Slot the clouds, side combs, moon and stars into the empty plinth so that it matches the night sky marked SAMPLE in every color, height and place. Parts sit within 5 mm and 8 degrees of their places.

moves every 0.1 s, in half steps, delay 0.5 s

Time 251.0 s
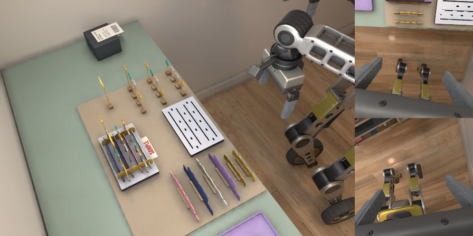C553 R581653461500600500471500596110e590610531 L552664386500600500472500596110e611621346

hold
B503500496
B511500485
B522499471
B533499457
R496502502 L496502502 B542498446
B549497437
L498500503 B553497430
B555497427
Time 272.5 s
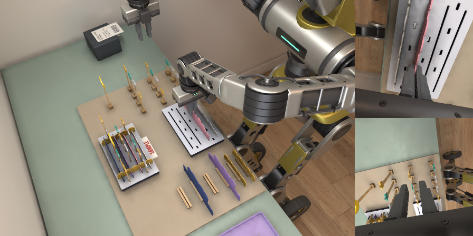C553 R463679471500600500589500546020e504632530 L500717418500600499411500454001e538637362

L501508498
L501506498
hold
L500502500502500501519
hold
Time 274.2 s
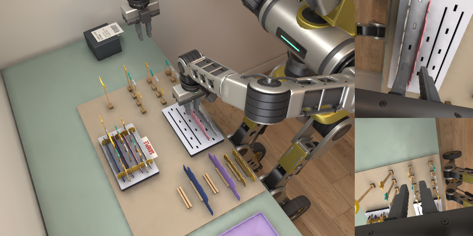C553 R463679471500600500589500546020e504632530 L500713418499600500411500454020e539635361

L536480404
L537484402
L537488402e566490428
L537502402e566498435
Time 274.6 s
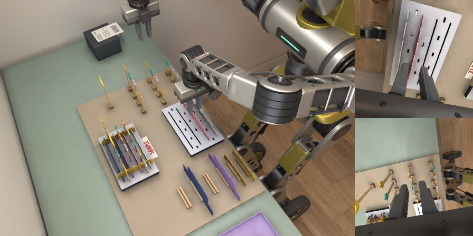C553 R463679471500600500589500546020e504632530 L503706411499600500411499454020e543629355

L535518408e561508442
L527532425
L520536446
L511532472
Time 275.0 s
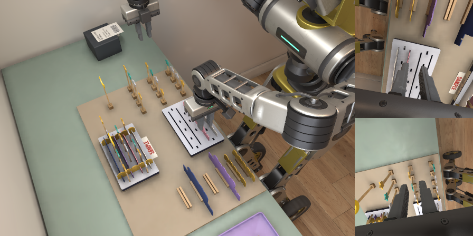C553 R463679471500600500589500546020e504632530 L510702391499600500411499454020e555626338

L504526491
L501516498
hold
hold
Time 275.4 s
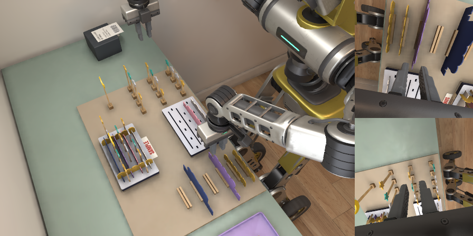C553 R463679471500600500589500546020e504632530 L518705372499600500411500454020e568628325

hold
L497514501
L497528501
L500534500
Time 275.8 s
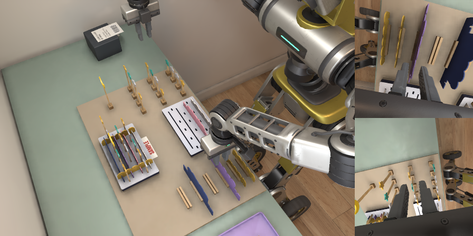C553 R463679471500600500589500546020e504632530 L519711368500600500411500454020e569631323

L500528500
L500518500
hold
hold
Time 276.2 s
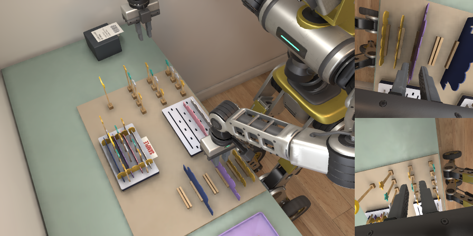C553 R463679471500600500589500546020e504632530 L519713368500600500411500454020e569631323

L500500500500500500480
hold
hold
hold
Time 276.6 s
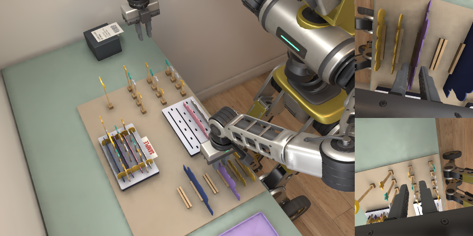C553 R463679471500600500589500546020e504632530 L519718368500600500411500454020e567634323

L500498500
L500488500
L500474500
L500466500
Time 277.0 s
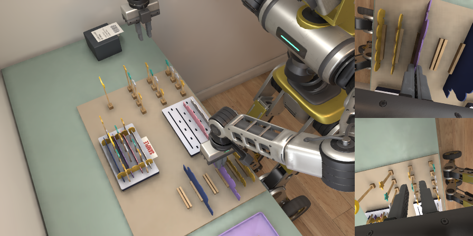C553 R463679471500600500589500546020e504632530 L519718368500600500411500454002e567634323

L498466503
L490474520
L479484539498500499500e466484530
L467486562
L456484579498500499500
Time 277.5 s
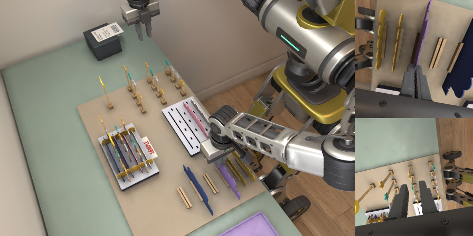C553 R463679471500600500589500546020e504632530 L519715368500600500411500454002e568633323

L452484586
L452484588
L451484590500500500500
L452486588498500499500
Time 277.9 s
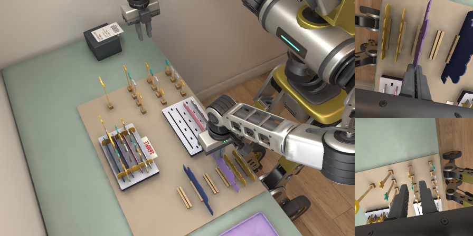C553 R463679471500600500589500546020e504632530 L517710372500600500411500454002e566630326

L453490584e455500585
L457500577e460508581
L467516562499500502500
L477532542
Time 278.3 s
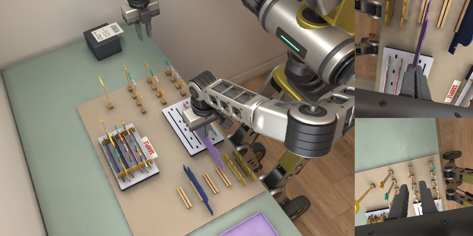C553 R463679471500600500589500546020e504632530 L507706390501600499411500454002e552629339

L487534520
L496526507
L500514500
hold
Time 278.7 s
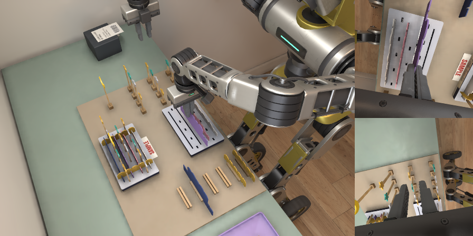C553 R463679471500600500589500546020e504632530 L497704408502600498411501454002e542630357

hold
hold
L501502498
L499506497
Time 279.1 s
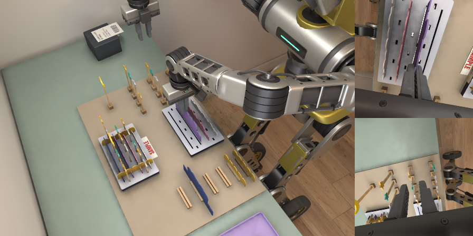C553 R463679471500600500589500546020e504632530 L493710414501600497411500454002e538635364

L499508497
L498506499
L496504500
L494502498
L502502501
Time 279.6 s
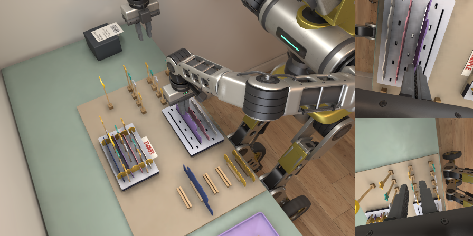C553 R463679471500600500589500546020e504632530 L494711414501600497411500454002e538635363

L508504505
L504506505
L498506503
L496506502503500499500
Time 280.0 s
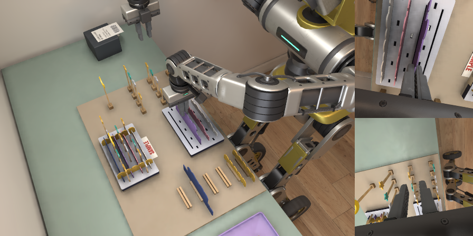C553 R463679471500600500589500546020e504632530 L493712414502600498411500454002e538636363

L498504499506500502500
hold
hold
hold
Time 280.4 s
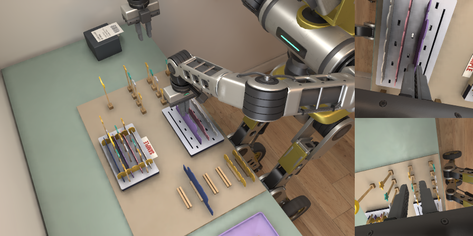C553 R463679471500600500589500546020e504632530 L494713414501600497411499454002e538636363

L500506500
L501510498
L501508498
L500504500
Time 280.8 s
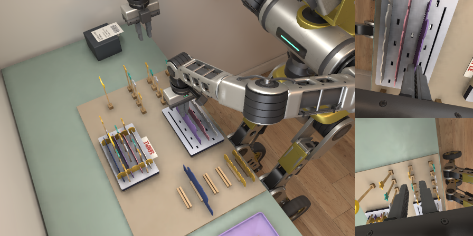C553 R463679471500600500589500546020e504632530 L493714414500600500411500454002e538637362

L500502500
L500502500502500501518
hold
hold
hold
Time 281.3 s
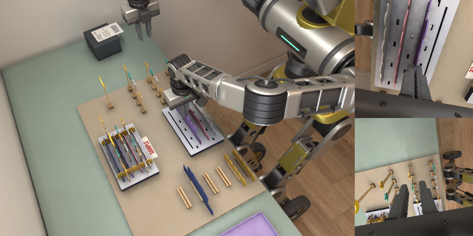C553 R463679471500600500589500546020e504632530 L494715414501600500411500454002e538638362

L500498500
L500484500
L500470500
L500458500
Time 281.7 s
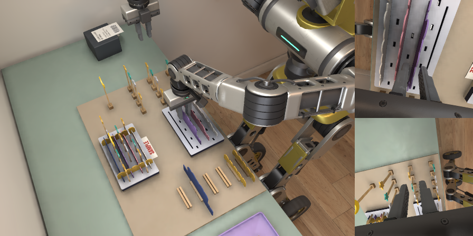C553 R463679471500600500589500546020e504632530 L494715414500600501411500454020e538638362

L501454498
L501462484
L504474464
L506480435
L507480412
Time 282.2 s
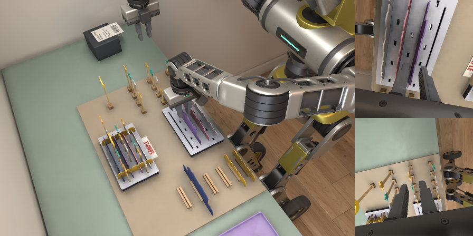C553 R463679471500600500589500546020e504632530 L494712414500600500411500454020e539636361

L510480397
L510482392
L511484391498500499500e547488438
L510488392
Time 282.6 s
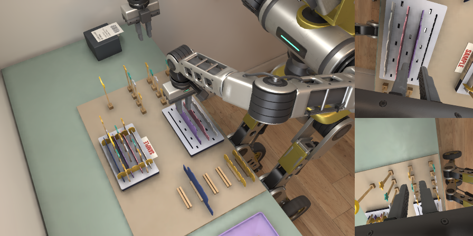C553 R463679471500600500589500546020e504632530 L494704410500600500411500454020e541632358

L509500394
L510518397
L508532414
L505536437
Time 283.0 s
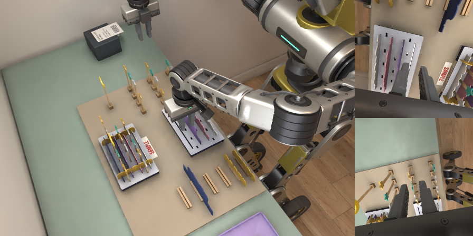C553 R463679471500600500589500546020e504632530 L496700389500600501411500454020e549630343

L503534466
L500526488
L500514500
hold
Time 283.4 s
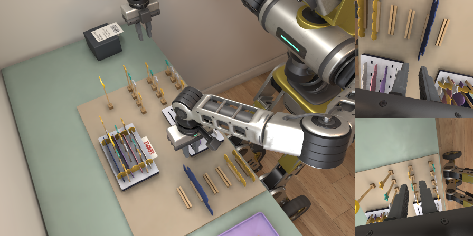C553 R463679471500600500589500546020e504632530 L498700366500600500411500454020e559631331

L500500500
hold
L500502500
L500516500
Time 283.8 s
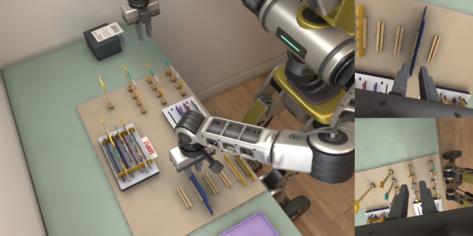C553 R463679471500600500589500546020e504632530 L499707358500600500411500454020e562635327

L500530500
L500532500
L500528500
L500516500
L500508500
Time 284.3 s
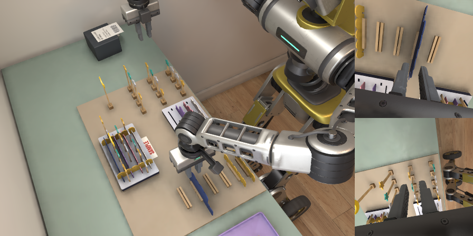C553 R463679471500600500589500546020e504632530 L499708358500600500411500454020e562635327

hold
hold
L500500500500500500480
hold
